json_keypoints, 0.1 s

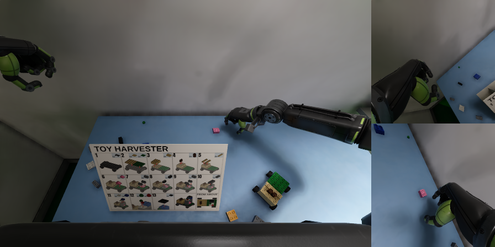R 490 -221 839, 0 0 -100, 76 65 0, 35, tips 15 13 124, 15 81 126, 6 43 74, -10 40 66, -21 40 60. L 403 359 1168, -1 -1 -100, -99 17 0, 12, tips 17 -28 106, 17 -66 107, 6 -44 74, -10 -40 66, -21 -39 59. Base. Head 0 54. Camera 95 0 1415, 59 0 -81, 0 -100 0
{"right": {"points": [490.6, -221.6, 958.5, 469.4, -239.3, 838.6, 510.9, -203.7, 838.5], "thumb": [14.9, 12.6, 124.4], "index": [14.9, 81.2, 125.7], "middle": [6.4, 43.4, 73.8], "ring": [-9.8, 39.9, 65.7], "little": [-21.3, 39.7, 59.5]}, "left": {"points": [403.3, 360.7, 1288.3, 386.8, 362.2, 1168.3, 418.3, 356.7, 1168.2], "thumb": [17.4, -28.1, 106.3], "index": [17.3, -66.4, 107.4], "middle": [6.2, -43.8, 74.4], "ring": [-9.8, -40.3, 65.9], "little": [-21.1, -38.8, 59.3]}, "base": [0.0, 0.0, 0.000], "head": [0.001, 0.943]}

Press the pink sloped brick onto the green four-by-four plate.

{"right": {"points": [497.7, -209.4, 954.1, 482.1, -232.2, 834.1, 513.2, -186.8, 834.0], "thumb": [14.9, 12.3, 124.4], "index": [14.9, 81.4, 125.7], "middle": [6.3, 43.4, 73.9], "ring": [-9.8, 39.8, 65.7], "little": [-21.3, 38.6, 59.5]}, "left": {"points": [403.4, 361.0, 1288.0, 386.9, 362.6, 1168.1, 418.4, 357.1, 1168.0], "thumb": [17.7, -28.0, 106.3], "index": [17.1, -66.2, 107.2], "middle": [6.2, -43.9, 74.6], "ring": [-9.9, -40.4, 65.8], "little": [-20.7, -38.8, 59.3]}, "base": [-0.2, 0.0, 0.000]}
